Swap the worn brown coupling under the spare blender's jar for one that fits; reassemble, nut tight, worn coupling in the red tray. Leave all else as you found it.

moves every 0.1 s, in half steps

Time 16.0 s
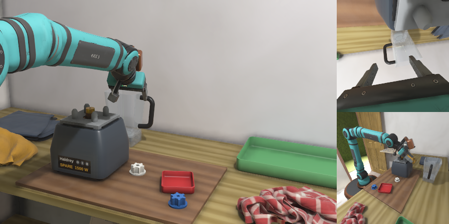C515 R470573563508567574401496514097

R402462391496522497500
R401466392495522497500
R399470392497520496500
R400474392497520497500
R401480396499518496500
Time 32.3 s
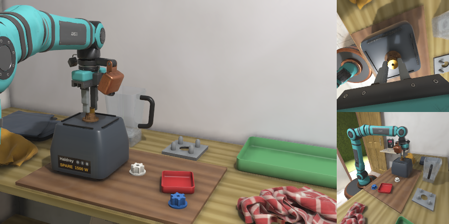C515 R442581541500600500541500591026

R498498496500360500500
R499498496500350500500
R500498498500346500500
R500498498500344500500
R499498497500344500500
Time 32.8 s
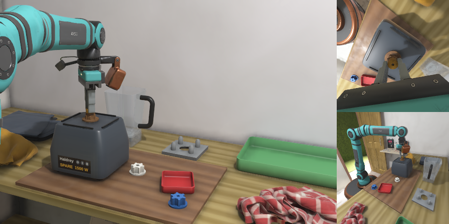C515 R442581541500600500449500586026

R499498497500344500500
R500498497500344500500
R499498498500344500500
R499498498500344500500
R500498498500346500500
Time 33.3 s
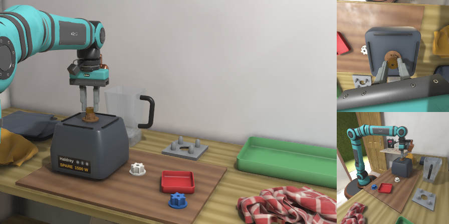C515 R442581541500600500400500502026

R498498498500346500500
R498498498500346500500
R499498497500344500500
R499498497500344500500
R499498499500344500500
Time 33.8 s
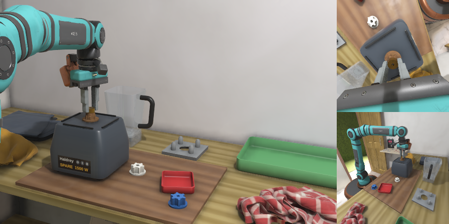C515 R442581541500600500446500416026

R499498498500344500500
R499498498500346500500
R498498498500346500500
R498498498500346500500
R499498498500348500500
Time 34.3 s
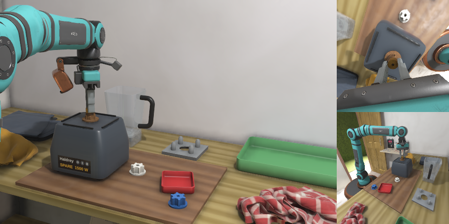C515 R442581541500600500534500406026

R499498497500366500500
R498498496500392500500
R497498497500430500500
R498498497
hold
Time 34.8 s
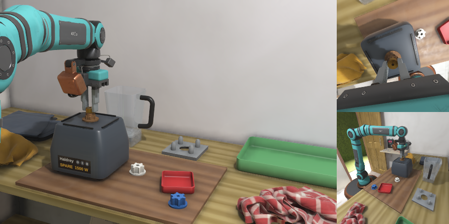C515 R442581541500600500590500457026

hold
hold
hold
R499498498500500500500
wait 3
R498498496500524500510
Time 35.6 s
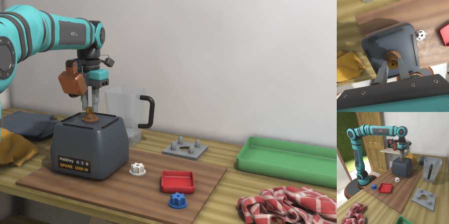C515 R442581541500600500591500459026

R498498496500550500509
R498498496500590500500
R499496498500620500500
R499498498500640500500
R499498499500650500500
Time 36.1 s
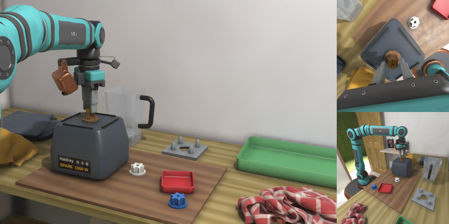C515 R442581541500600500557500418035

R499498497500654500500
R499496497500656500500
R500496498500656500500
R500498498500654500500
R500498498500654500500
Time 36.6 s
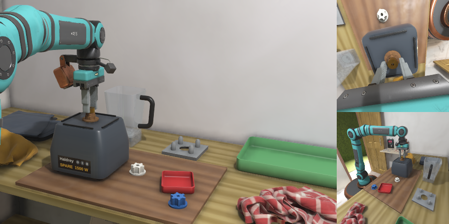C515 R442581541500600499460499408035

R499498498502654499500
R499498498502656499500
R500498497501656499500
R499498497500656500500
R499496497500656500500
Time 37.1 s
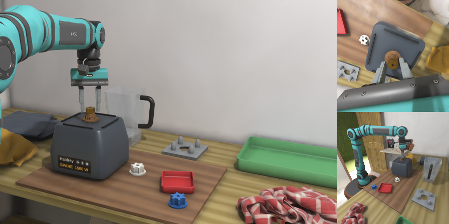C515 R442581541500600500401500486035

R498496498500654500500
R498496498500654500500
R499498498500654500500
R499498498500656500500
R499498498500656500500
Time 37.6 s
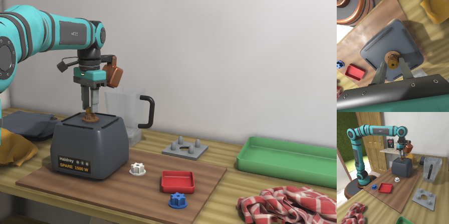C515 R442581541499600500436500577035

R498498499500656500500
R499498497498654499500
R499498498498654499500
R500498498500654500500
R500496498500656500500
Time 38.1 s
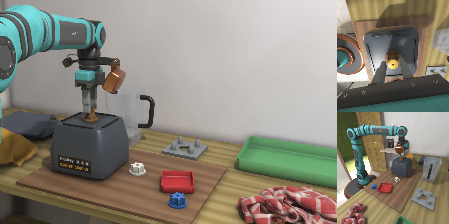C515 R442581541499600500532500595035

R499496498500656500500
R499496498500652500500
R499498499500632500500
R498498499500602500487
R499498497500546500500
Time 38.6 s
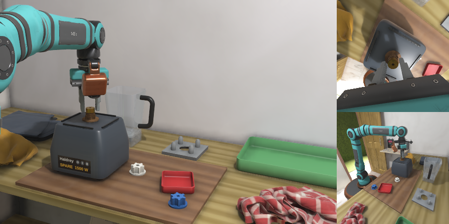C515 R442581541500600501595500531028

R499498497500490500500
R499498498500430500500
R499498498500386500500
R499498497500360500500
R499498497500350500500
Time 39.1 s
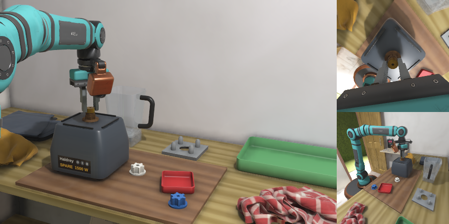C515 R442581541500600501577500563027

R498498499500348500500
R497498497500346500500
R498498496500346500500
R499498496500344500500
R498498496500344500500
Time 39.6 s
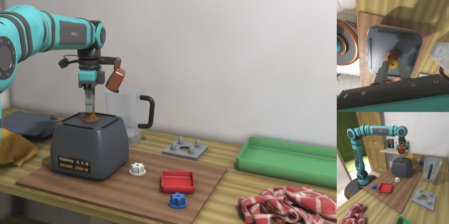C515 R442581541499600500488500599027

R498498498500344500500
R499498497500346500500
R499498497500346500500
R498498496500346500500
R498498497500344500500
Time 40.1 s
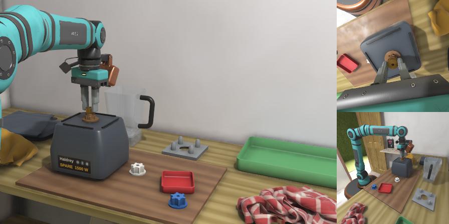C515 R442581541500600500409500542027

R498498496500344500500
R499498496500344500500
R498498496500346500500
R498498498500346500500
R499498497500346500500
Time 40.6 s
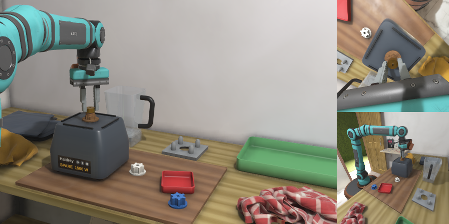C515 R442581541500600500417500445027

R499498497500344500500
R500498497500344500500
R499498498500344500500
R499498498500346500500
R500498498500346500500
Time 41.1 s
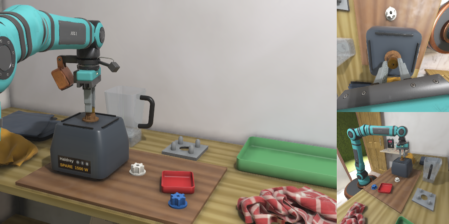C515 R442580541500600500504500400027

R498498498500346500500
R499498498500348500500
R499498497500366500500
R500498497500392500500
R500498497500432500500
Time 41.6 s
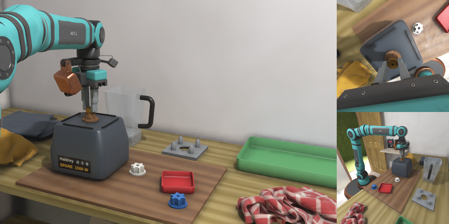C515 R442580541500600500583500444027

R499498498500464500500
hold
hold
hold
hold
R499498498500522500510
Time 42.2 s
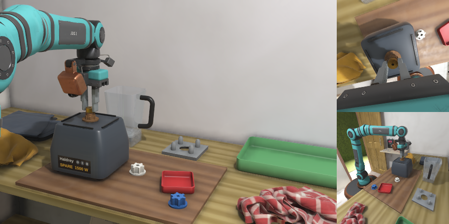C515 R442580541500600500590500457027

R499498498500548500508
R499498498500588500500
R499496498500618500500
R500496497500640500500
R500498497500650500500
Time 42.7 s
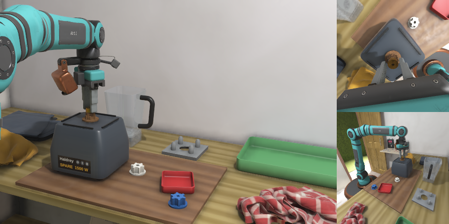C515 R442580541500600500556500417035

R499498497500654500500
R499498497500654500500
R498498498502654500500
R498498498502654500500
R500498498502654500500
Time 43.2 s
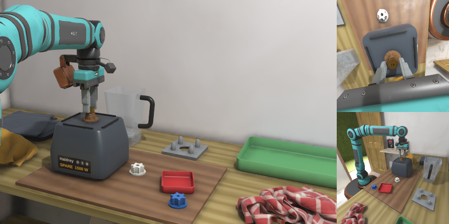C515 R442581541500600500460500408035

R499496498500654500500
R499496498500654500500
R500496497500656500500
R499498497500656500500
R499498497500656500500
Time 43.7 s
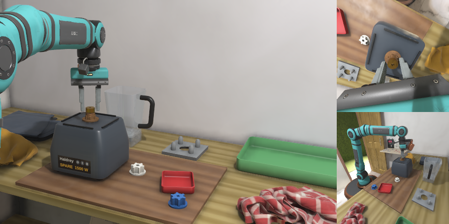C515 R442580541500600499401500486035

R498498498500654500500
R498498498500654498500
R499498498499654498500
R499498498499654498500
R499498498500654500500
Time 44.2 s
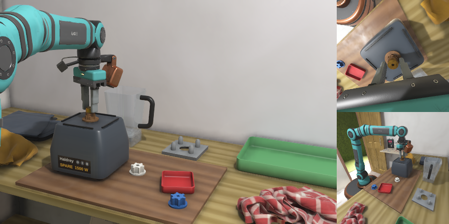C515 R442580541500600499436500577035

R498498499500654500500
R499496497501656498500
R501496498501656498500
R500496498500656500500
R500498498500654500500
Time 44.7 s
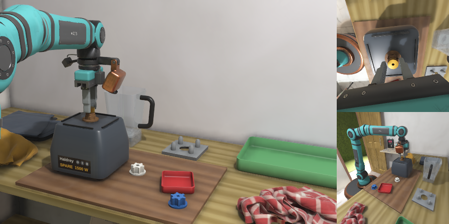C515 R442580541500600500532500595035

R499498498500654500500
R499498498500650500500
R499498499500632500500
R498498499500602500487
R499498497500546500500
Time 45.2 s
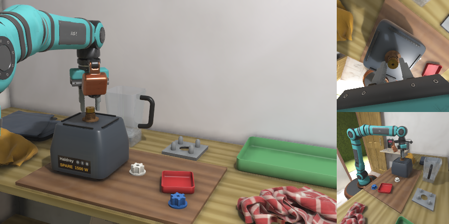C515 R442580541500600500595500531031

R499498497500488500500
R499498498500430500500
R499496498500388500500
R499496497500362500500
R499496497500350500500
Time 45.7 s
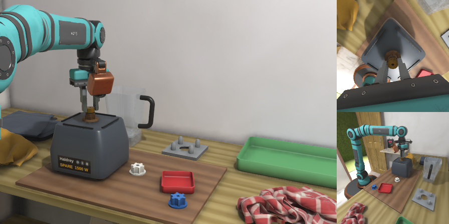C515 R442580541500600500577500564027

R498496499500346500500
R499496498500344500500
R498496496500344500500
R497496497500346500500
R498498498500346500500
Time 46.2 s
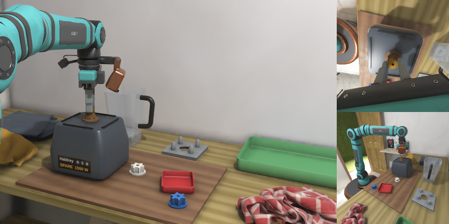C515 R442580541500600500487500599026

R498498498500346500500
R499498497500344500500
R498498496500344500500
R498496496500344500500
R498496497500346500500
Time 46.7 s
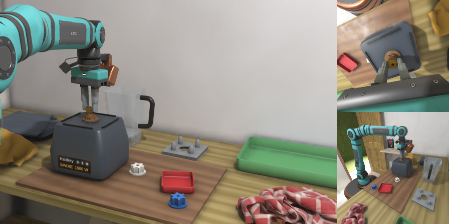C515 R442580541500600500413500550027

R498496496500346500500
R499498496498346500500
R498498496498344500500
R499496496498344500500
R499496497500344500500
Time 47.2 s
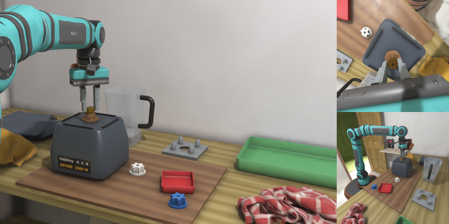C515 R442580541500600500412500452026

R499496497500346500500
R500496497500346500500
R501496497500346500500
R499496498500344500500
R500494498500344500500
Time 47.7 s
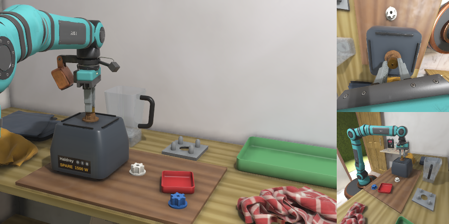C515 R442580541500600500504500400026

R500494498500344500500
R499494498500348500500
R499492497500368500500
R500492497500394500500
R499492499500432500500
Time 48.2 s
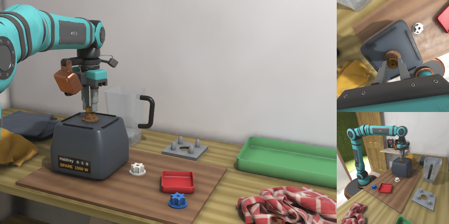C515 R442580541500600500583500444026

hold
R499492498
hold
hold
hold
R499498498
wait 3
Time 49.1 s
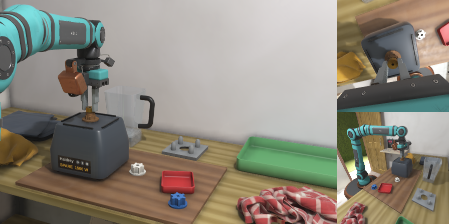C515 R442580541500600500591500458026

R499494498500522500510
R499492498500548500509
R499494498500588500500
R499496498500618500500
R499498498500640500500
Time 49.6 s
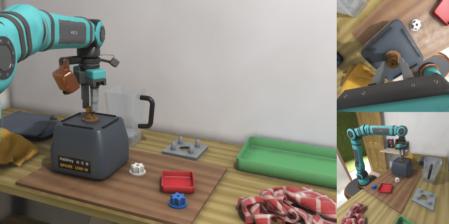C515 R442580541500600500564500423035

R500498497500650500500
R499498497500654500500
R499498497501654498500
R498498498500654498500
R498498498500654500500
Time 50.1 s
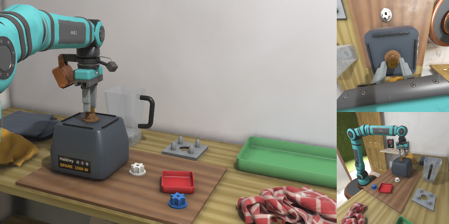C515 R442580541501600500470500405035

R500498498500656500500
R499498498500656500500
R499498498502656499500
R499498499501654499500
R499498497501654498500
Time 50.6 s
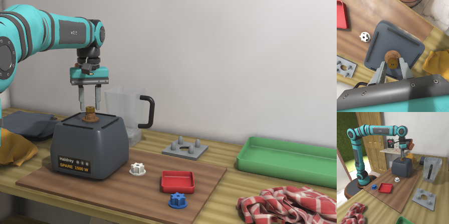C515 R442580541500600499403500476035

R499498497500654500500
R500498498500654500500
R500498498500656500500
R499498498500656500500
R499498498502656499500
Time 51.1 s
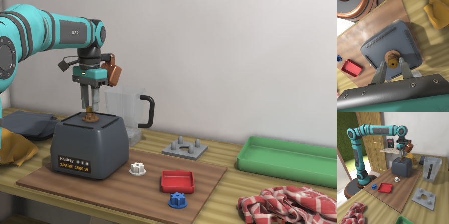C515 R442580541499600499428500570035

R499498498502654499500
R498498499500654500500
R499498497500654500500
R499498498500656500500
R500498498500656500500
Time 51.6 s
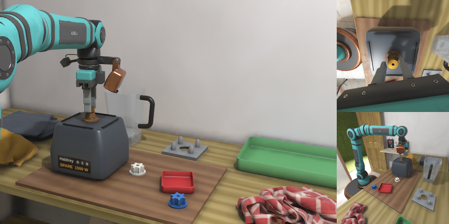C515 R442580541500600501522500598035

R500498498500656500500
R499498498500654500500
R499498498498650501500
R499498499499632501500
R498498499500602500486
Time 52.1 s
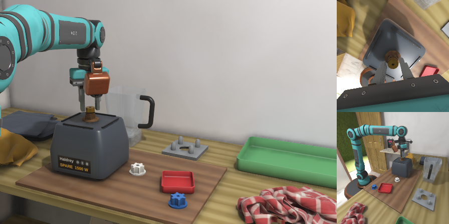C515 R442580541500600500593500537035

R499498497500546500500
R499498497500488500500
R499498498500430500500
R499498498500388500500
R499498497500362500500
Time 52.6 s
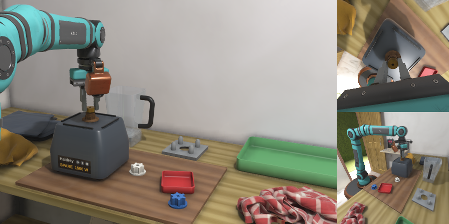C515 R442580541500600500583500556027

R499498497500350500500
R500498497500346500500
R499498498500344500500
R499498498500344500500
R499498498500346500500
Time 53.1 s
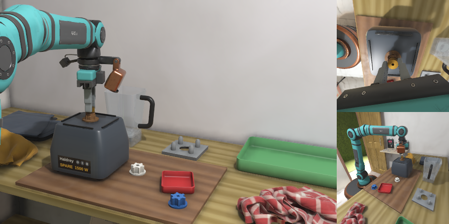C515 R442580541500600500497500600027

R498498498500346500500
R498498498500346500500
R499498497500344500500
R499498497500344500500
R500498497500344500500
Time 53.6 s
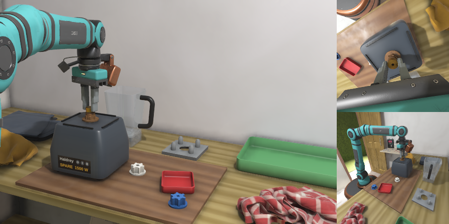C515 R442580541500600500413500550027

R499498498500346500500
R499498498500346500500
R500498498500346500500
R498498498500344500500
R498498498500344500500
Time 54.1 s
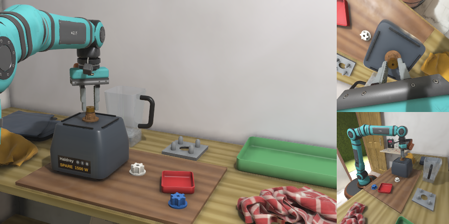C515 R442580541500600500412500452027

R499498497500344500500
R499498497500346500500
R499496499500346500500
R499496498500346500500
R499496498500344500500
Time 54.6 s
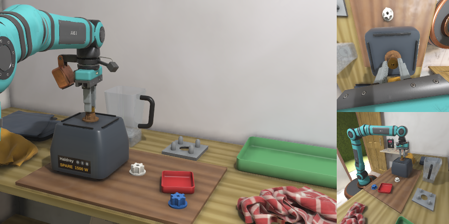C515 R442580541500600500494500400027

R500494498500344500500
R498494498500344500500
R499494498500348500500
R499494497500368500500
R500492497500394500500
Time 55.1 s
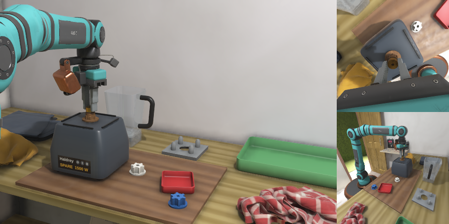C515 R442580541500600500579500439027

R499492499500432500500
hold
hold
R499498498
hold
hold
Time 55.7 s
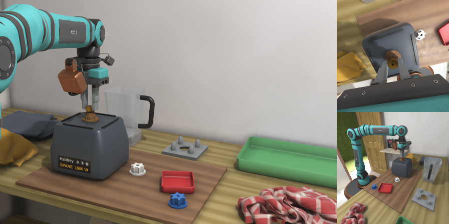C515 R442579541500600500591500458027

R499496498500520500500
R499496498500544500500
R499494498500580500500
R499494498500608500500
R499494498500628500500
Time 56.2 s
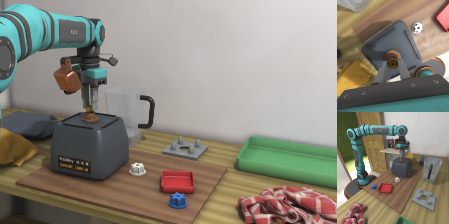C515 R442579541500600500573500432027

R500494497500636500500
R500494497500640500500
R499494497500642500500
R499494498500642500500
R498494498500642500500
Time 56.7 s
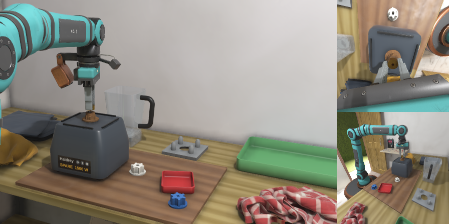C515 R442578541500600499491499400027

R500494498502640500500
R499494498502640499500
R499494498502640499500
R499494498500638500500
R500494497500622500500
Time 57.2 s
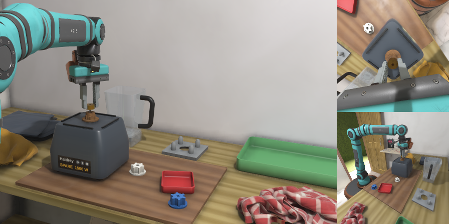C515 R442578541500600500415500447027

R499494497500598500500
R497490501500566500500
R497488505501542498500
R495488515500530500500
R493492523500530500500
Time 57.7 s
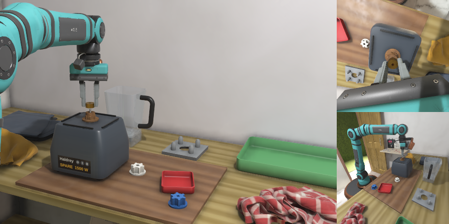C515 R442577542500600500400500492027

R491494533500536500500
R490496540500542500500
R490496544500546500500
R491498543500546500500
R491504539500540500500
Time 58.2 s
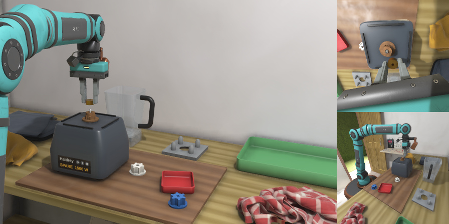C515 R440576550500600499402500519027

R492510532500532500500
R495528520502522500500
R497544511
R499550503502506499500
R497546499
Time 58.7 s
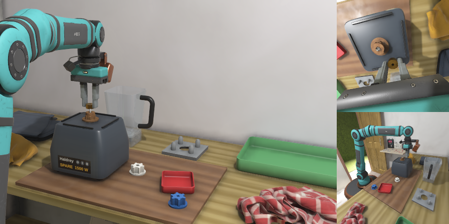C515 R439582554500600500406500533027

R497536499
R499526498
R499516498500500500500
hold
hold
